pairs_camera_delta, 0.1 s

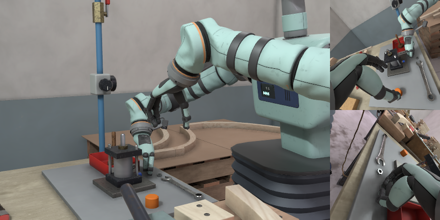R -47 183 1032, 1 99 16, 15 15 -98, 3, tips 15 27 90, 16 48 92, 5 37 53. L 12 27 788, 13 92 37, 86 8 -51, 60, tips 12 -3 104, 20 -76 105, 5 -75 105. Base. Camera 346, 0 -99 -15

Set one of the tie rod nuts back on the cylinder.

R: position x=+0 y=+0 z=+0 grip=-3 thumb thumb_x=+1 thumb_y=+6 thumb_z=-2 index index_x=+1 index_y=-6 index_z=-3 middle middle_x=+0 middle_y=+0 middle_z=+0 | L: position x=+0 y=+0 z=+0 thumb thumb_x=+0 thumb_y=+0 thumb_z=+0 index index_x=+0 index_y=+0 index_z=+0 middle middle_x=+0 middle_y=+0 middle_z=+0 | base forward=+0 left=+0 turn_left=+0.0
